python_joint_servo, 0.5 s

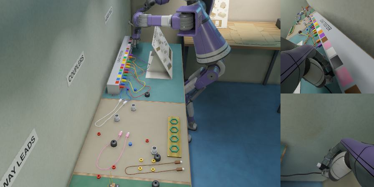R joints 122 51 -105 95 60 -57 60, 616 -240 157, 1 -1 -100, 100 -8 1, 8, tips 15 36 124, 24 59 125, 5 59 125, -10 43 56. L joints 108 -1 -106 59 82 -108 171, 527 45 54, 7 2 -100, 33 -94 0, 8, tips 15 -36 124, 24 -59 126, 6 -59 125, -11 -43 56. Torso joints 425. Base. Camera -344 1706 966, 35 -71 -60, -90 -44 -1
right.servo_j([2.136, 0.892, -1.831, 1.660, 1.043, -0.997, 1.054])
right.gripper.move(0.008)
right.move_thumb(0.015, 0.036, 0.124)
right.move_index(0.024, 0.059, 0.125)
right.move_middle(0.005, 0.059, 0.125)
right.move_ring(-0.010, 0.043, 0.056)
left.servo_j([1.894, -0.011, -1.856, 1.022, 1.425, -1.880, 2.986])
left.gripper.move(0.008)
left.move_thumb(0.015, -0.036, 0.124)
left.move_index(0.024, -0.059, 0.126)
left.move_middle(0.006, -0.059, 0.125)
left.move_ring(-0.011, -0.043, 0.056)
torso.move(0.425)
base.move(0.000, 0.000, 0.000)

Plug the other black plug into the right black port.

right.servo_j([2.135, 0.889, -1.831, 1.656, 1.044, -0.997, 1.053])
right.gripper.move(0.000)
right.move_thumb(0.017, 0.055, 0.117)
right.move_index(0.022, 0.049, 0.121)
right.move_middle(0.005, 0.050, 0.121)
right.move_ring(-0.010, 0.042, 0.056)
left.servo_j([1.776, 0.014, -1.648, 1.045, 1.168, -1.995, 2.990])
left.gripper.move(0.000)
left.move_thumb(0.017, -0.054, 0.117)
left.move_index(0.022, -0.049, 0.122)
left.move_middle(0.006, -0.049, 0.121)
